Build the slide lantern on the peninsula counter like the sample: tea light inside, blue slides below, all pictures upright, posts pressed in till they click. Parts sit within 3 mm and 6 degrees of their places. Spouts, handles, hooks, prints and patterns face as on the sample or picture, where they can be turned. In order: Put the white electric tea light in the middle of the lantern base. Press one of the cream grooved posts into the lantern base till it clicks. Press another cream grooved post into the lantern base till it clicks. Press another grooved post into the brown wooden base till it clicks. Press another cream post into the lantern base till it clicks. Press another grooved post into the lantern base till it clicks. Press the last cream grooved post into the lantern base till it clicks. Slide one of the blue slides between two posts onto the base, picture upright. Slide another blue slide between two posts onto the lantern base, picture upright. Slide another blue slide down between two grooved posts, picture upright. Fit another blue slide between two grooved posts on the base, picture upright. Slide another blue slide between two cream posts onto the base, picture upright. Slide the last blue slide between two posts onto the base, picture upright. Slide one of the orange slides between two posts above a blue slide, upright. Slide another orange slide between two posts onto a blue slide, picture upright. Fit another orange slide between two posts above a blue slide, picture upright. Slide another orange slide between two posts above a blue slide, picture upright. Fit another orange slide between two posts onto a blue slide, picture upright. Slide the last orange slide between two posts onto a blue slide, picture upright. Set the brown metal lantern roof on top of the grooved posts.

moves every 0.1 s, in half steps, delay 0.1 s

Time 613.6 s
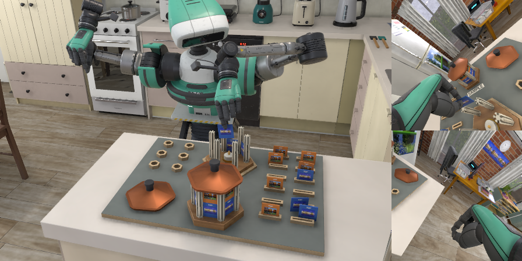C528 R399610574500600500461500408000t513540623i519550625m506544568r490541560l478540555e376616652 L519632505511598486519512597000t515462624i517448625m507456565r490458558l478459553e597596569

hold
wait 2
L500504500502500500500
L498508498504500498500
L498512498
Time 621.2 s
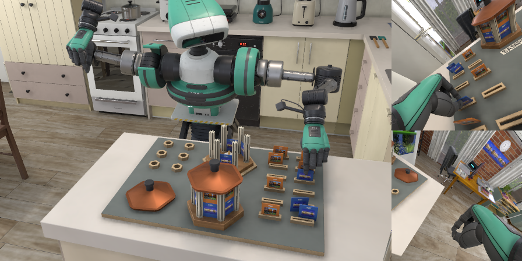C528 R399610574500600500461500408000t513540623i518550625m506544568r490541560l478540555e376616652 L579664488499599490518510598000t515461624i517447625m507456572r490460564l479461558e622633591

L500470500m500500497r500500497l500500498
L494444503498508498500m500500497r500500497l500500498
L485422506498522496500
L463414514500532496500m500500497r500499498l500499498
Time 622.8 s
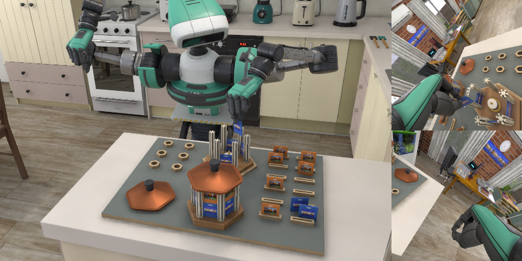C528 R399610574500600500461500408000t513540623i518550625m506544568r490541560l478540555e376616652 L526629509498599484586510550000t515461624i516447626m507456566r490459558l478459553e612609578

L417502534496534500500e471482473
L442514525498524500500e479494478
L473522511e493504489
L494518503
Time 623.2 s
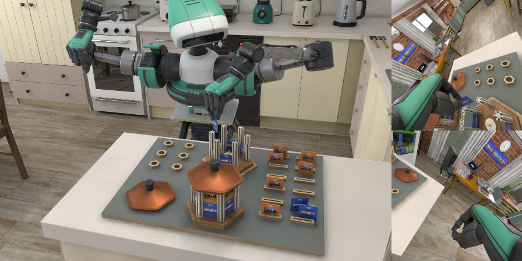C528 R399610574500600500461500408000t513540623i518550625m506544568r490541560l478540555e376616652 L511630515496598483595510531000t515461624i516447626m507456566r490459558l478459553e605605573

L502510500
hold
hold
hold
hold
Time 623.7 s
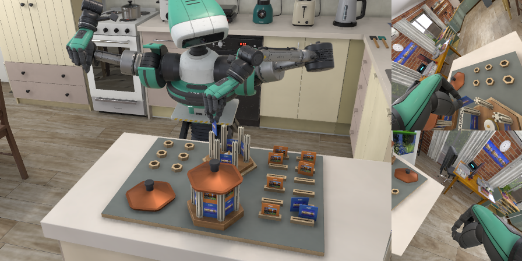C528 R399610574500600500461500408000t513540623i518550625m506544568r490541560l478540555e376616652 L511632515495598483595510531000t515461624i516447626m507456566r490459558l478459553e605605572

L500500500
L500504500500498500500
Ri500497499 L498510500500496500500
L500512500
L500510500
L500506502
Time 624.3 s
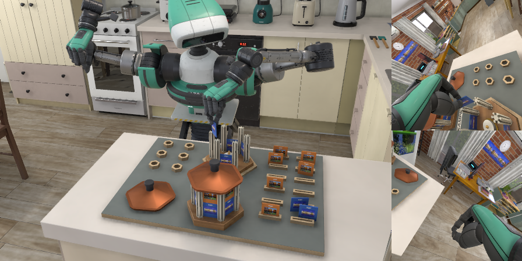C528 R399610574500600500461500408000t513540623i518550625m506544568r490541560l478540555e376616652 L511634515495598483594510532000t515461624i516447626m507456566r490459558l478459553e606606572

L498504504502500500500
L498506502504500500500
L500508498506500501500
L502510496508500501500
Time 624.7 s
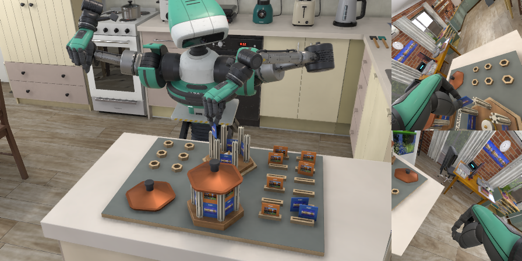C528 R399610574500600500461500408000t513540623i518550625m506544568r490541560l478540555e376616652 L511635515495599484594510533000t515461624i516447626m507456566r490459558l478459553e606606572

L503510494508500503500
L501510494506500501500
L501510494
L502506496
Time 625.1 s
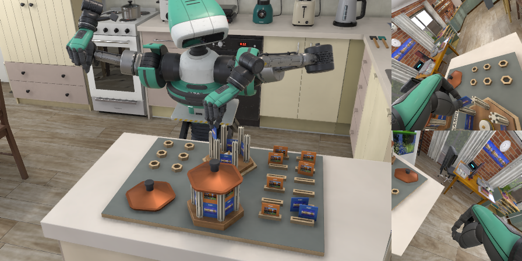C528 R399610574500600500461500408000t513540623i518550625m506544568r490541560l478540555e376616652 L511638514494599489594509533000t515461624i516447626m507456566r490459558l478459553e605607571

hold
hold
hold
L500506500496500496500
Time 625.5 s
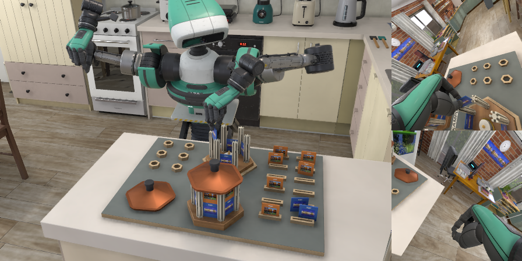C528 R399610574500600500461500408000t513540623i518550625m506544568r490541560l478540555e376616652 L511638514494599489594509533000t515461624i516447626m507456566r490459558l478459553e605607571

L498514502491502491500
L496522504484502484500
L496528504477502478500
L496532504475502477500t502493498m500499499r500499500
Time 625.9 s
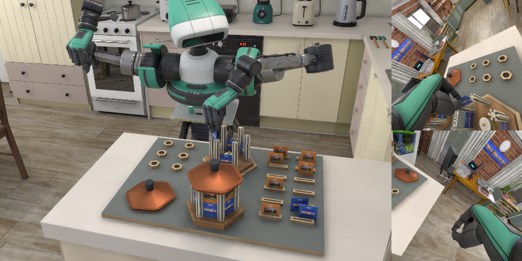C528 R399610574500600500461500408000t513540623i518550625m506544568r490541560l478540555e376616652 L511641514500599484595505532000t515461625i516447626m507456566r490459558l478459553e605606571

L496534504475504477500
L496532504477504478500
L496532504480502480500
L498534502486500485500
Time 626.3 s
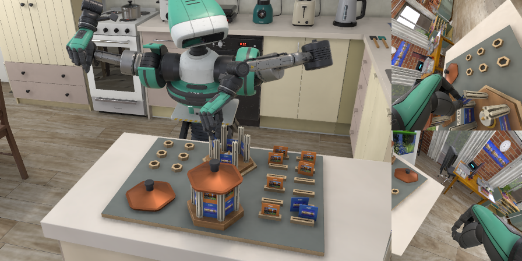C528 R399610574500600500461500408000t513540623i518550625m506544568r490541560l478540555e376616652 L511648514516592466595494530000t516461625i516447626m507455565r490458558l478459553e602602570

L498538502493500493500
L500538502e501514492
L502534500t500495498i501505498
L502526500t500498499i500502499
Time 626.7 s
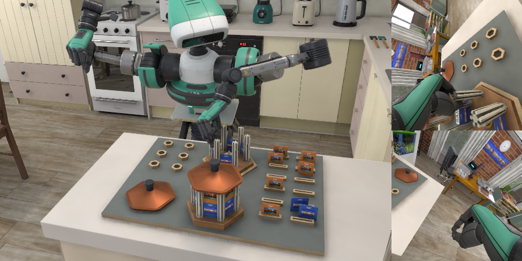C528 R399610574500600500461500408000t513540623i518550625m506544568r490541560l478540555e376616652 L510654514521590461595491531000t516461625i516447626m507455565r490458558l478459553e601602569

L500518502t500501500i500499500
Lt500501500i500499500
Lt500502500i500498500
L500500500t501502500i500498500
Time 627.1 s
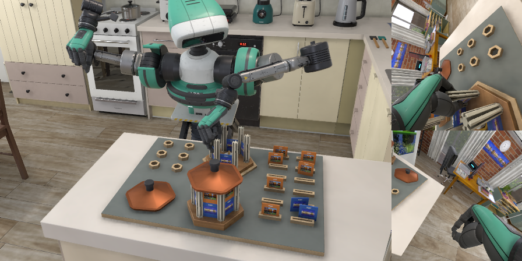C528 R399610574500600500461500408000t513540623i518550625m506544568r490541560l478540555e376616652 L511658514521590461595491531000t515462625i516446626m507455565r490458558l478459553e601604569

Lt500505500i499494500m500500502r500500501l500500501
Lt500504500m500502504r500501504
Lm500501505r500501505l501503503
Lm499500505r500501504l501502503
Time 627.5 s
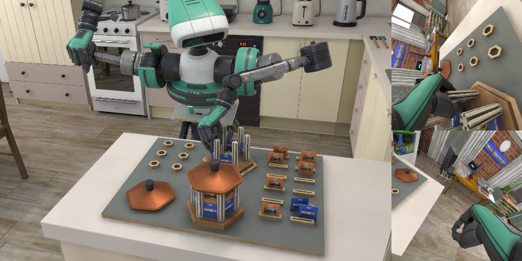C528 R399610574500600500461500408000t513540623i518550625m506544568r490541560l478540555e376616652 L511659513521590462595491531003t515466625i516441626m507456567r490458560l478459553e601604569

Ri500498499 L500488500m499500506r500501503l501501503
L500466500m499500506r500500502l500500502
L500444500t499500500m500500504r500500502l500500502
L500432500m500500501l500500502
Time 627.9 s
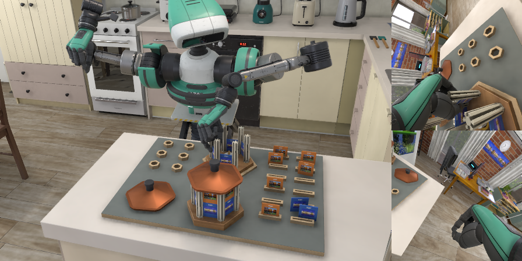C528 R399610574500600500461500408000t513540623i518551625m506544568r490541560l478540555e376616652 L511655513521590462595491531004t515467625i515439626m506456575r490459565l479461557e601602570

L502432498m500500499
L505438493500496500500m500500499l500500501
L518454478502486504500
L534472460507476505500
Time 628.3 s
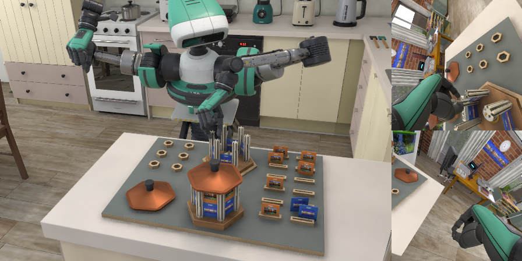C528 R399610574500600500461500408000t513540623i518551625m506544568r490541560l478540555e376616652 L511643513521590462595491531005t515467625i515439626m506456575r490459566l479461559e601599571

L550488444509468509500
L555498437507462509500e510516499
L559506437507462511500e510518497
L557508437507462511500
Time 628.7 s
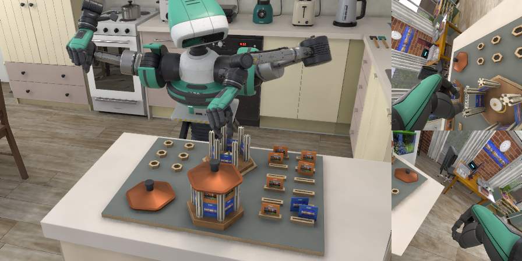C528 R399610574500600500461500408000t513540623i518551625m506544568r490541560l478540555e376616652 L520639504522593471587495550005t515467625i515439626m506456575r490459566l478461559e602600572

L559508437505462511500
L557512437503462512500
L557514437503462512500
L559514437503462512500
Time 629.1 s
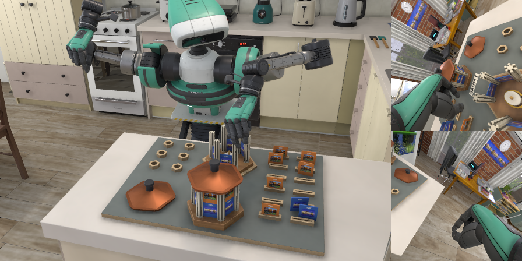C528 R399610574500600500461500408000t513540623i518551625m506544568r490541560l478540555e376616652 L533642490520596482569499573005t515467625i515439626m506456575r490459566l478461559e603603571

L559514439501462512500
L557514439502462514500
L557514439500462514500
L557514439500462514500
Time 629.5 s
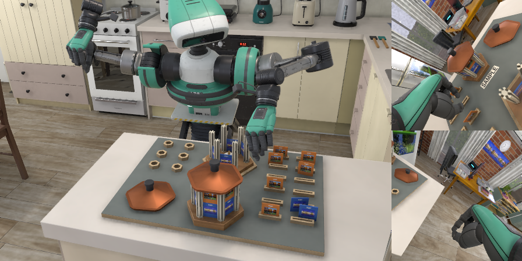C528 R399610574500600500461500408000t513540623i518551625m506544568r490541560l478540555e376616652 L543645479515598488550503587005t515467625i515439626m506456575r490459566l478461559e603604570

L560518441499462512500
L558518441497464512500
L558520441495464513500e490514483
L558524441495462513500e488516481
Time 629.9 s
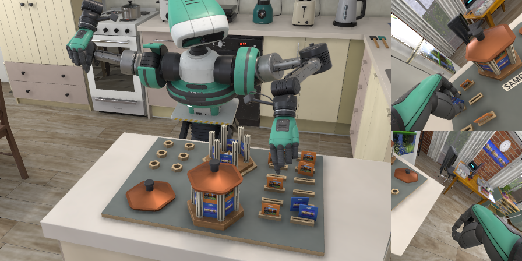C528 R399610574500600500461500408000t513540623i518551625m506544568r490541560l478540555e376616652 L555648467508599491525506597005t515467625i515439626m506456575r490459566l478461559e601605567

L552528446495464511500
L541528457495468511500
L527530473497478506500
L515528488
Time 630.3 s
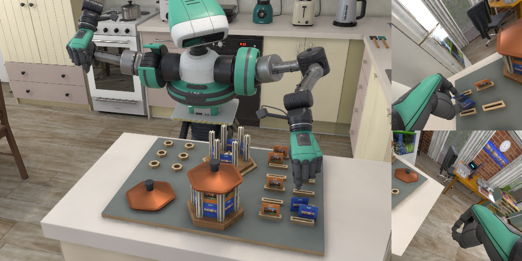C528 R399610574500600500461500408000t513540623i518551625m506544568r490541560l478540555e376616652 L565653456502599490500510600005t515467625i515439626m506456575r490459566l478461559e598608563

L504520498498498500500
L500508500
hold
hold
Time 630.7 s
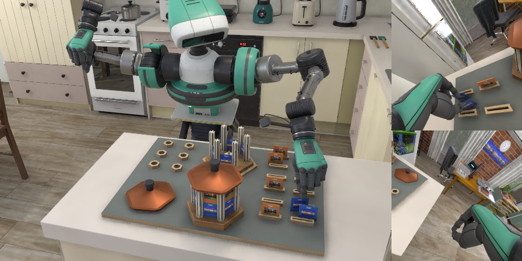C528 R399610574500600500461500408000t513540623i518551625m506544568r490541560l478540555e376616652 L567658455501599489495511599005t515467625i515439626m506456575r490459566l478461559e598609563

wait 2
L502512500
L502524502500498500500t500496500i500504500
L502532502t501494500i501506500
L500526502t500494500i501507500
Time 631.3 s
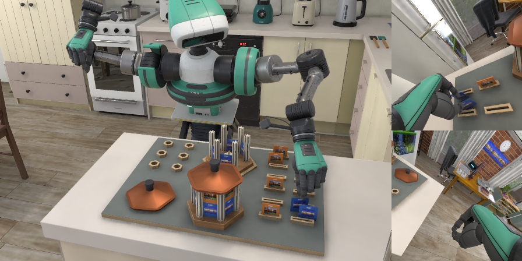C528 R399610574500600500461500408000t513540623i518551625m506544568r490541560l478540555e376616652 L567660454501599489495511599003t515466625i515440626m506456575r490459566l478461559e598610562

L500516500t500495500i501507500
Lt500495500
Lt501497499i501505498m500500499
Lt501493497i501507497m500500497r500500498l501499498
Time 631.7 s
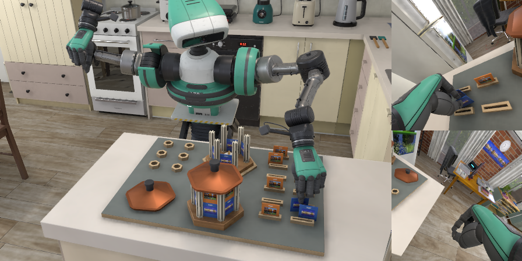C528 R399610574500600500461500408000t513540623i518551625m506544568r490541560l478540555e376616652 L567663454501599489495511599000t515461625i516447626m506456575r490459566l478461559e598610562

Lr500500497
Li501504498m500500497l501500497
Li500503499m500500497r500500497l500500498
L500488500
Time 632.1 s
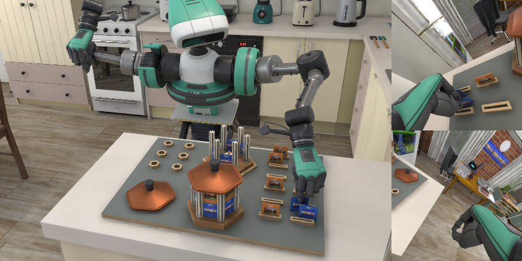C528 R399610574500600500461500408000t513540623i518551625m506544568r490541560l478540555e376616652 L567663454501599489495511599000t515463625i517450625m506456571r490460563l479461556e598610562

L500472500m500500497r500500497l500499498
L491452511500494500500
L479438531500484498500m500500497r500499498l500499498
L464434552501472494500
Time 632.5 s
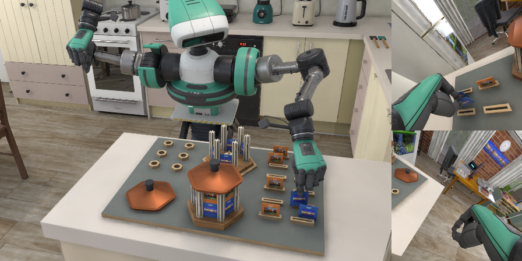C528 R399610574500600500461500408000t513540623i518551625m506544568r490541560l478540555e376616652 L566657456501599489492511599000t515463625i517449625m506456568r490459560l479460554e598609563

L453438568501466494500
L445448579501464494500r500499499
L443454583503462494500
L443458583503462492500
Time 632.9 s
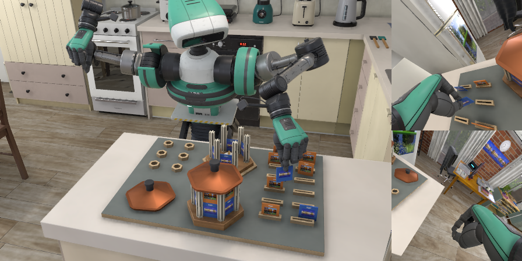C528 R399610574500600500461500408000t513540623i518551625m506544568r490541560l478540555e376616652 L557645470507599490470512595000t515463625i517449625m506456566r490458559l478459553e597600567

L443458583503462492500
L441460585505462493500e458460501
L441460585506462495500
L441462585506464495500
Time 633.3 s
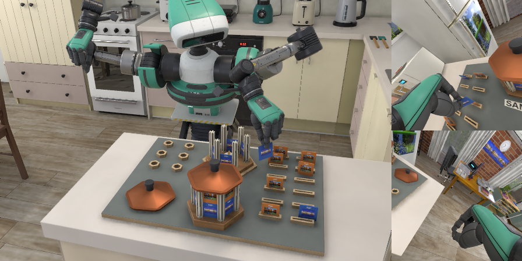C528 R399610574500600500461500408000t513540623i518551625m506544568r490541560l478540555e376616652 L545637487513599494447512584000t515463625i517449625m506456566r490458559l478459553e590591568

L441462585505464493500
L446468577505466493500
L455478564506474495500
L471494542504482498500e475494493
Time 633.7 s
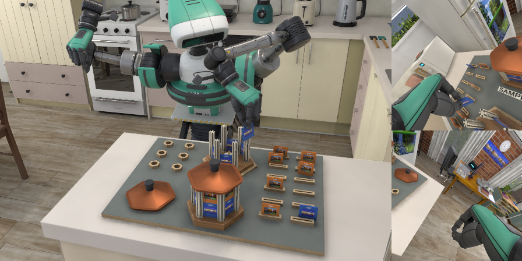C528 R399610574500600500461500408000t513540623i518551625m506544568r490541560l478540555e376616652 L535630503517598499429513569000t515463625i517449625m506456566r490458559l478459553e580583569

L486508522
L497514506
hold
L500502500t502491497i500502499
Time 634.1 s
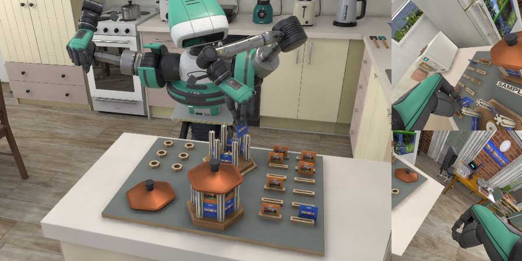C528 R399610574500600500461500408000t513540623i518551625m506544568r490541560l478540555e376616652 L532632507518598501425513565000t515462625i517449625m506456566r490458559l478459553e576583567

hold
hold
hold
L500500500502500502500
L500504500504498504500
